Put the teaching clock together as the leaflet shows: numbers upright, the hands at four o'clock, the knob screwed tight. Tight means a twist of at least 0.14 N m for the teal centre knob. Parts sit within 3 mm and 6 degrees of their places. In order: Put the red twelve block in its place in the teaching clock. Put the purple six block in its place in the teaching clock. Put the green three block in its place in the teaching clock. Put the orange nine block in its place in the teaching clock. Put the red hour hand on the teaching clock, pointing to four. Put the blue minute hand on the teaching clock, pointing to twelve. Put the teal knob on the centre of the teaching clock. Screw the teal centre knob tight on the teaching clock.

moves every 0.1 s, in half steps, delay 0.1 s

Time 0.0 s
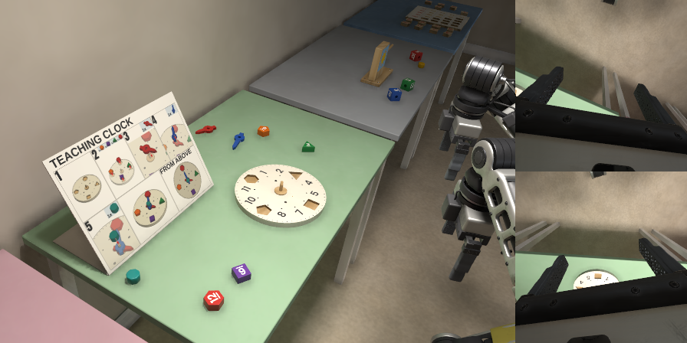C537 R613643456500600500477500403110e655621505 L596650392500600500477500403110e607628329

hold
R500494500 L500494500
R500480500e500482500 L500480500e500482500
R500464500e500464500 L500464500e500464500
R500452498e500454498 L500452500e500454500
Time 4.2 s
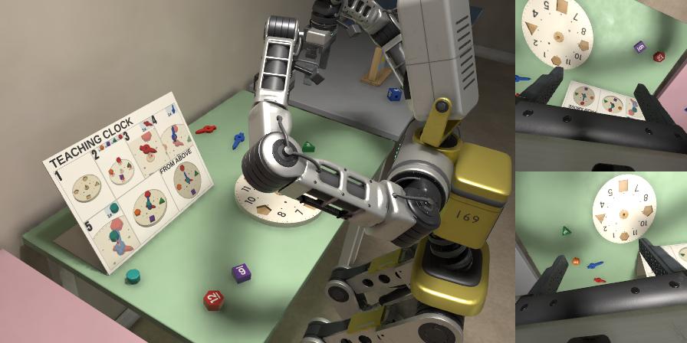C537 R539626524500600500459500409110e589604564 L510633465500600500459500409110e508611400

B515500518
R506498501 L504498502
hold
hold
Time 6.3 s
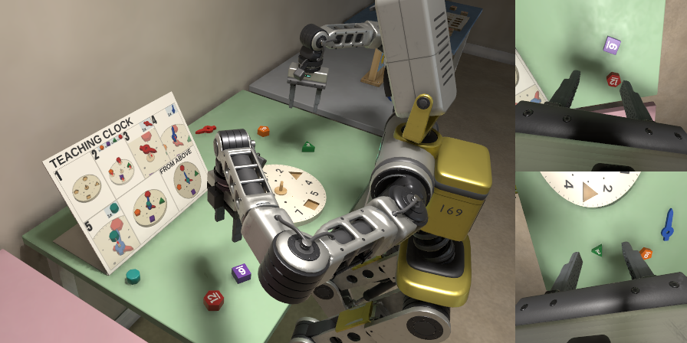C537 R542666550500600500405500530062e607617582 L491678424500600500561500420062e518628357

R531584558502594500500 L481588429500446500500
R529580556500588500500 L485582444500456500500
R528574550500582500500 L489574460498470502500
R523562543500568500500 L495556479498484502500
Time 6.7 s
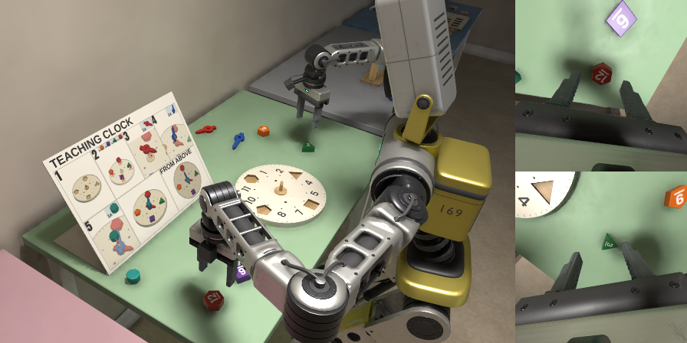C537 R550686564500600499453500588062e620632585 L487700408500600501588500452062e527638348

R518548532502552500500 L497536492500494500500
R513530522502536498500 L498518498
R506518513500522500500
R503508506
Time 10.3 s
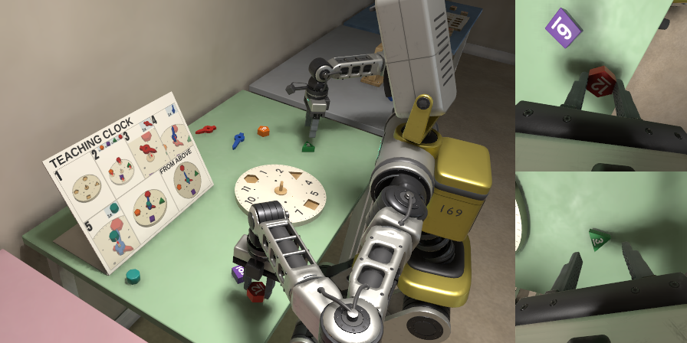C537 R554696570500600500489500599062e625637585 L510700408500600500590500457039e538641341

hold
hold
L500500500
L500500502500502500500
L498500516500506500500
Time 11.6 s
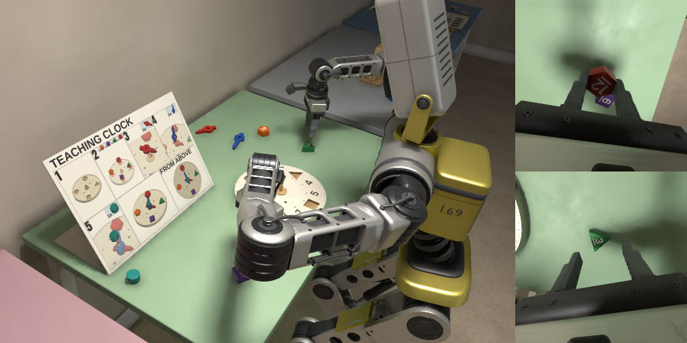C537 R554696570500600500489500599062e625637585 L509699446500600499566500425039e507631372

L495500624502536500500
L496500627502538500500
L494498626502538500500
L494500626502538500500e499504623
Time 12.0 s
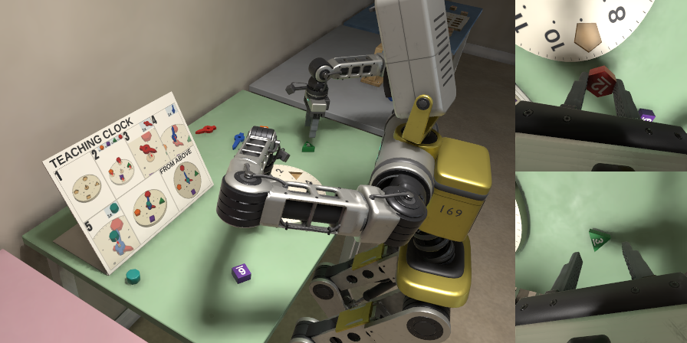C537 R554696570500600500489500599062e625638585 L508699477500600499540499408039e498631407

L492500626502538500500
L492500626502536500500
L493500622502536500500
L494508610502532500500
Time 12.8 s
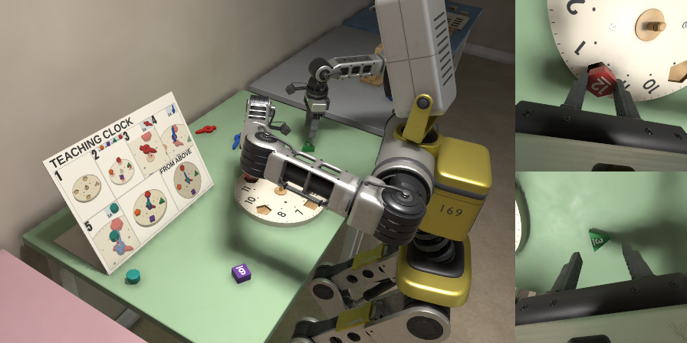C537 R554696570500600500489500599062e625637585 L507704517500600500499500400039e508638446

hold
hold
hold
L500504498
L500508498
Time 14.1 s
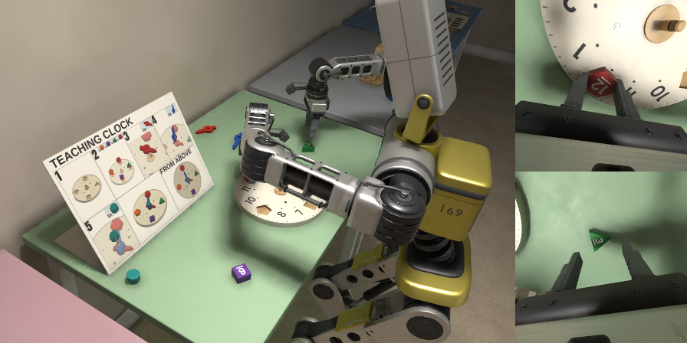C537 R554696570500600500489500599062e625637585 L507709517500600500500500400047e508641446

hold
hold
L500496500
L500482498500498500500
L499466492500494500500
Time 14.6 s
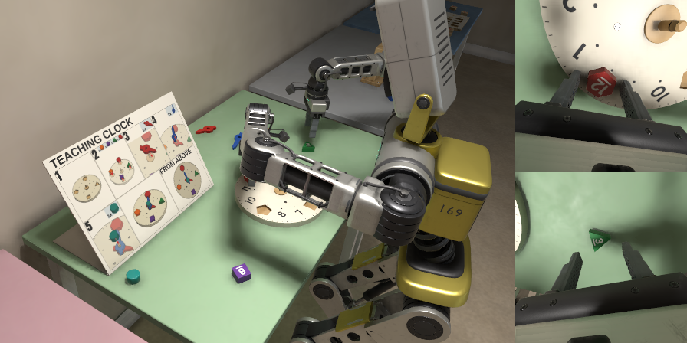C537 R554696570500600500489500599062e625637585 L507709517500600500500500400062e508641446

L497458473500482500500
L496460449500466500500
L496476419500448498500
L495492395500432498500
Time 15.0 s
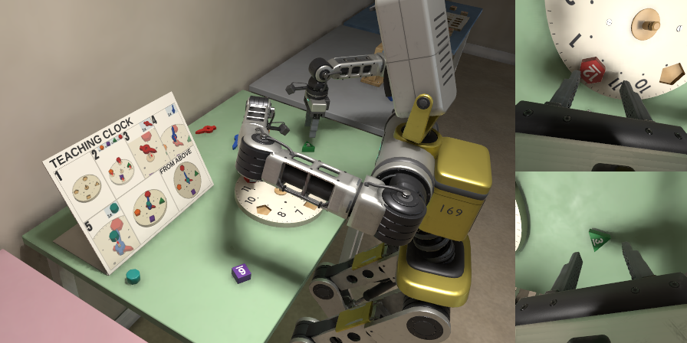C537 R554696570500600500489500599062e625637585 L506701512499600500514500401062e505636440

L492500382498424500500e471478390
L493500380498422500500e482476389
L495502378498422498500e490484384
L495502378500420498500e500488383
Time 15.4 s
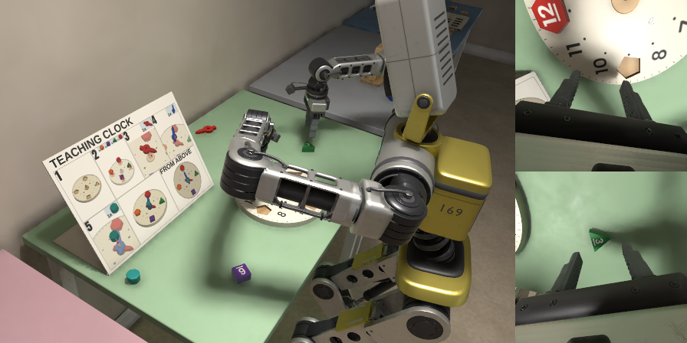C537 R554696570500600500489500599062e625637585 L505699487499600500563501422062e498631417

L493500378498420500500
L493500378498420500500
L493502378498422498500
L495502378500422498500
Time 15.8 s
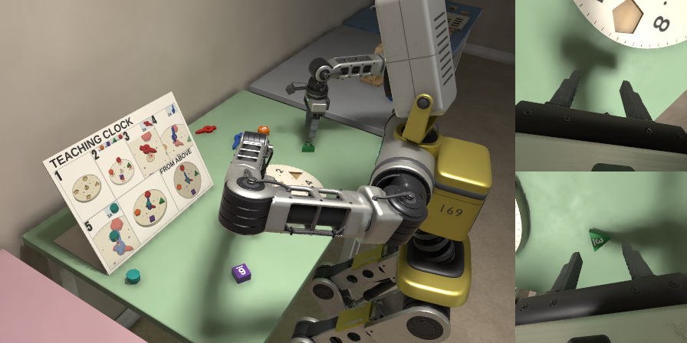C537 R554696570500600500489500599062e625637585 L503699461499600500596501472062e500629390

L494502382498424500500
L495504391498430500500e559508398
L495516413498442500500
L496528435498458500500
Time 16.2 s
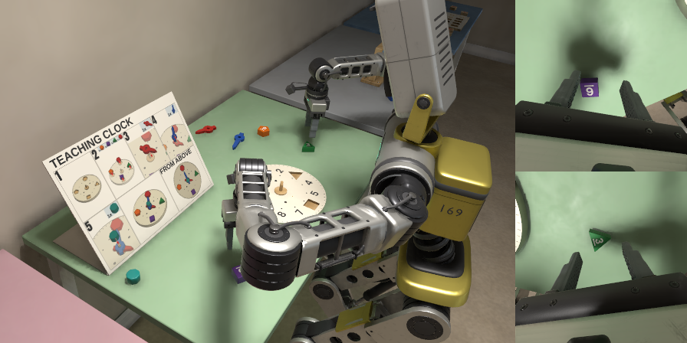C537 R554696570500600500489500599062e625637585 L502700433500600501594500533062e514632361

L497534463498476500500
L498530486500490500500
L499518496
hold
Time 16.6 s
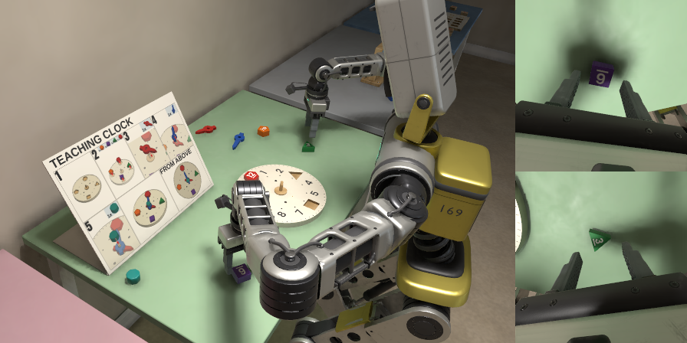C537 R554696570500600500489500599062e625637585 L501706427500600500588500547062e517635358

hold
hold
L500510502
L501520504
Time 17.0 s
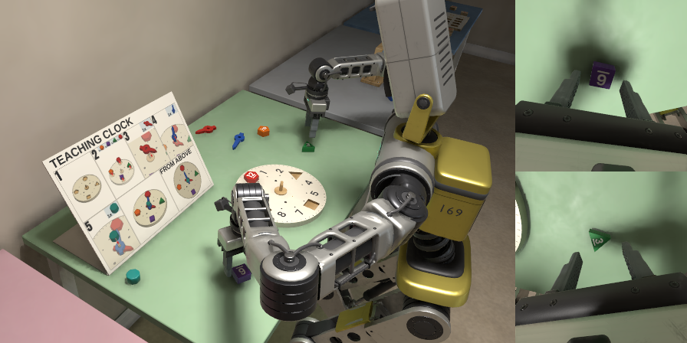C537 R554696570500600500489500599062e625637585 L501707426500600500588500547062e517635358

L502522502
L500516500
L500510500
hold
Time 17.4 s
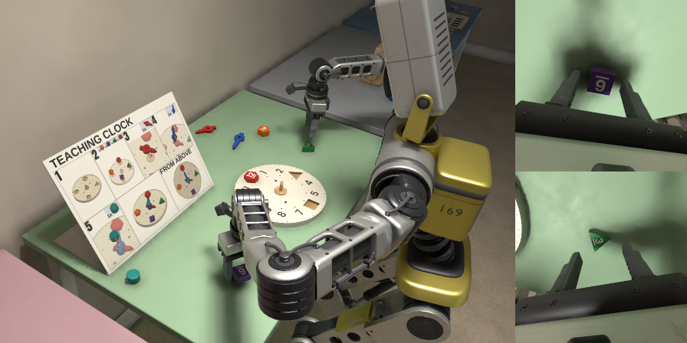C537 R554696570500600500489500599062e625637585 L501711427500600500588500547062e516636359

hold
L498500500500500500468
hold
hold
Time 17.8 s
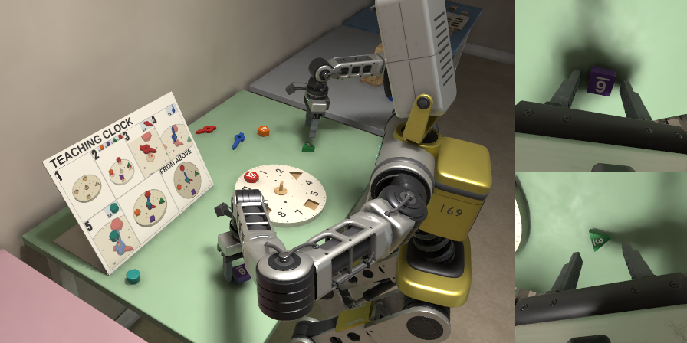C537 R554696570500600500489500599062e625637585 L501711427500600500588500547047e515636359

hold
L502496500
L502476500500500500494
L500454500
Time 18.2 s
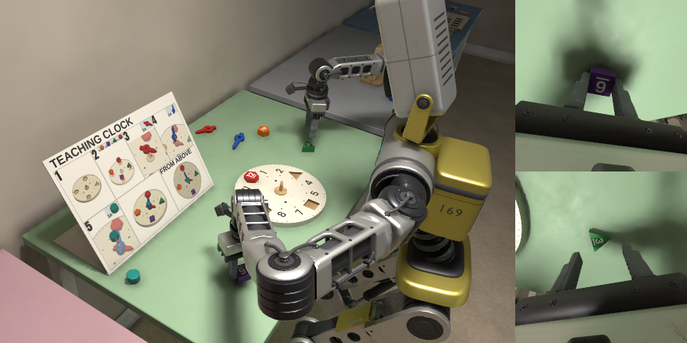C537 R554696570500600500489500599062e625637585 L502711427500600500588500547034e516636359

L500446500
L500452500
L500470500
hold
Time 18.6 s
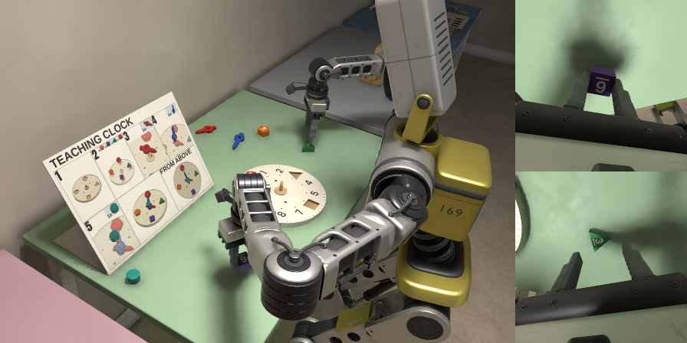C537 R554696570500600500489500599062e625637585 L501700427500600500588500547034e517634357

hold
hold
L507500511500510500500
L517500524500526500500e483490522
L533500544500550500500e471482539
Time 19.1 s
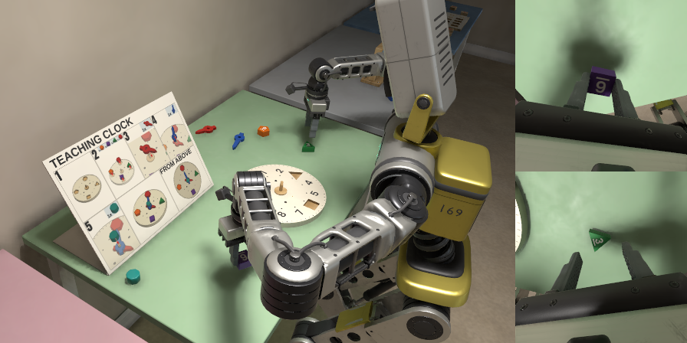C537 R554696570500600500489500599062e625637585 L502699428500600500591500542034e516632359

L545500562500572500500
L557500578500588500500
L564500587500598498500
L567500591500602498500e452482611
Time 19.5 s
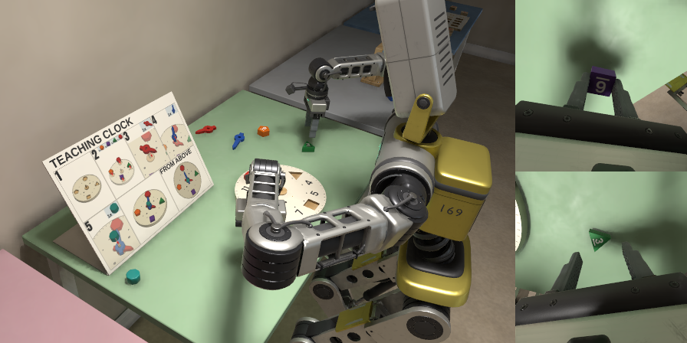C537 R554696570500600500489500599062e625637585 L511699440500600500600500496034e508630370

L567500591502602500500
L565500591502602500500
L565500591500604498500
L565500591500604498500
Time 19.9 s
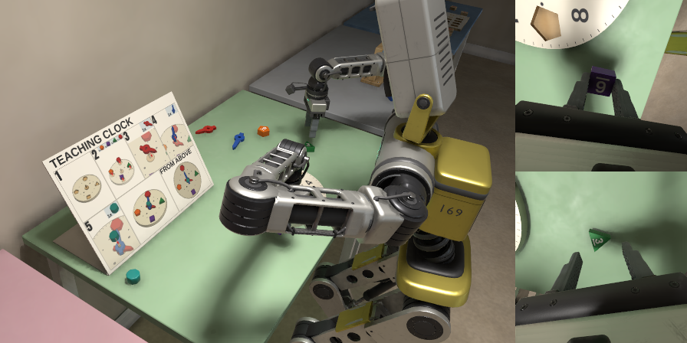C537 R554696570500600500489500599062e625637585 L528700463500600499560500420034e499627403

L567500591502602498500e505500624
L566498589502600500500
L560500582502594500500
L550508569502580498500
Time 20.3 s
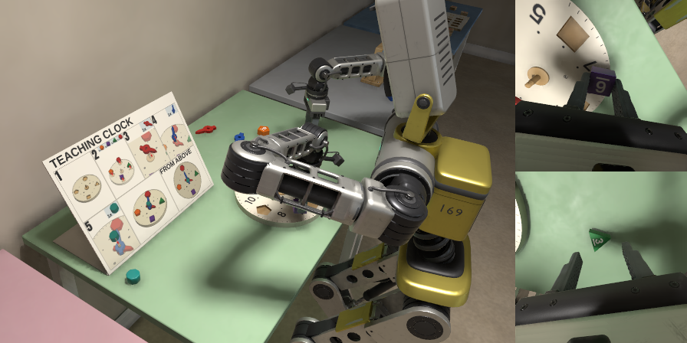C537 R554696570500600500489500599062e625637585 L541699480500600499497499400034e500627423

L540518553502562500500
L522526533502538500500
L510528515500516500500
L501518504500504500500
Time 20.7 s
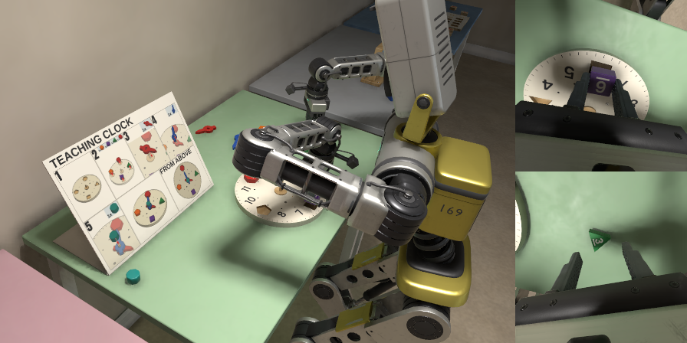C537 R554696570500600500489500599062e625637585 L550703492500600500451500413034e504632438

hold
L500500498500500500500
hold
hold
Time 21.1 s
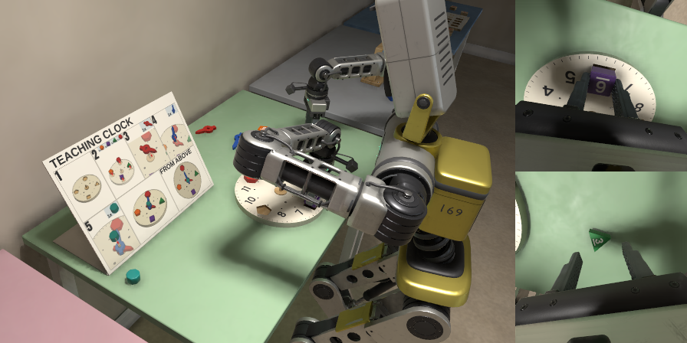C537 R554696570500600500489500599062e625637585 L550705492500600500449500414034e504633439

hold
L498504500
L498508500
L498510500
L500510500
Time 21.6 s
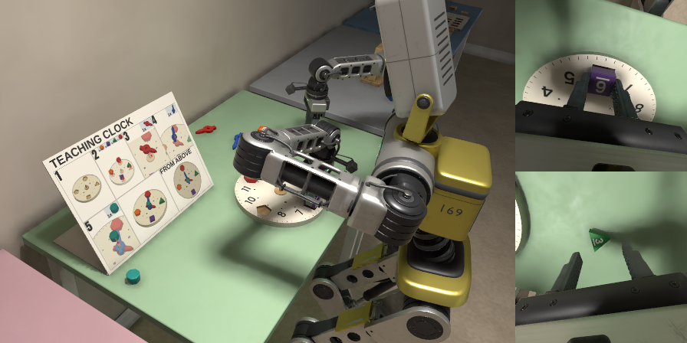C537 R554696570500600500489500599062e625637585 L550706492500600500449500414034e504634439

L500512500
L500514500
hold
hold
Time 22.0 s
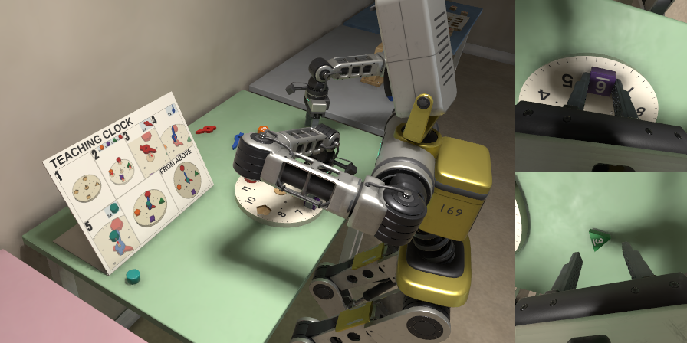C537 R554696570500600500489500599062e625637585 L550709492500600500449500414034e504635439

hold
L500502500500500500528
hold
hold
hold
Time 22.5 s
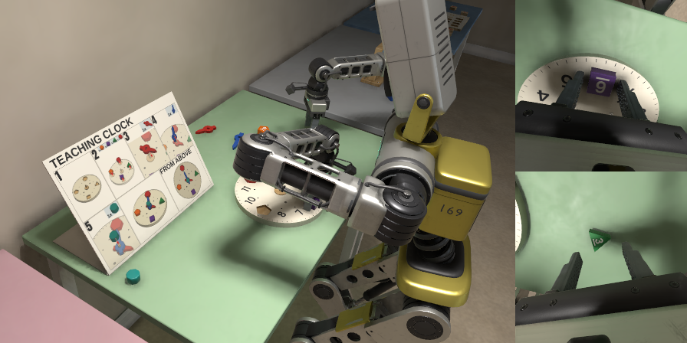C537 R554696570500600500489500599062e625637585 L550709492500600500449500414062e504635439

R500500500500508500500 L500490500
R498502498500520500500 L500472500
R499504496500540500500 L493454495500494500500
R497508494500564500500 L480440485500482500500
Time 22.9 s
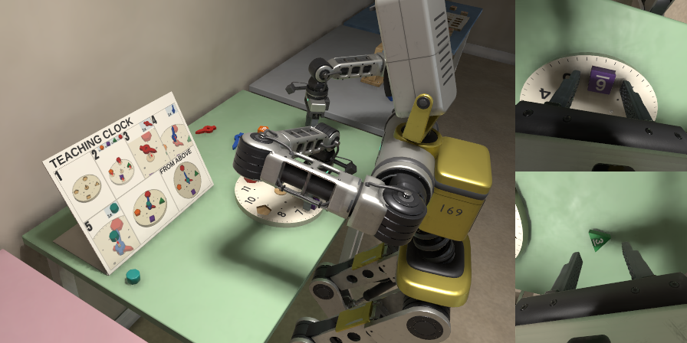C537 R554696570500600500497500600062e625637585 L550706492500600500449500414062e504634439

R497510494500582500500 L457448472500466500500
R497510492500592500500 L431472455500446500500
R497516492500588500500 L412492443500430500500
R497530494500574500500 L403500436500422500500e483492393
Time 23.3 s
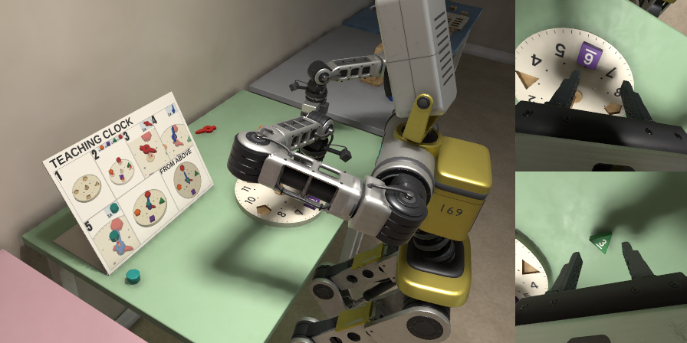C537 R553699569500600500559500581062e623637585 L538696484500600500480500402062e500628421

R499538496500550500500 L399502433498418500500e491490392
R498534498500524500500 L398500433498416500500
R500524500500508500500 L396500433500418500500
L398500433500418500500
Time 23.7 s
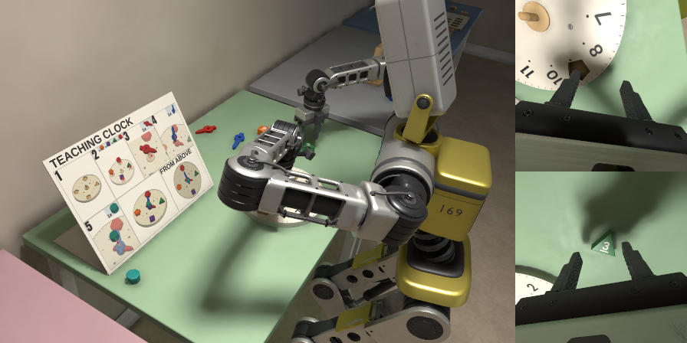C537 R553706568500600500581500559062e622638585 L516696470500600500541500409062e499627398

R500502500 L398500433498418502500
L398500433498418502500
L398500433500418500500
L398500433500418500500e516502456
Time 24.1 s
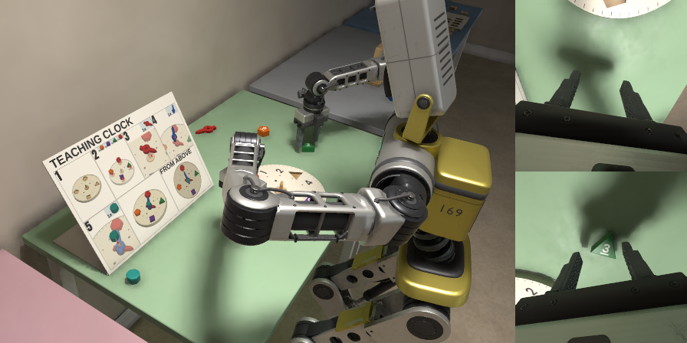C537 R553707568500600500581500559062e622638585 L496696457500600500583500444062e501629386

L398500433498418502500e512500469
L398500433498418502500e509502477
L398502433500418500500
L398500433500418502500
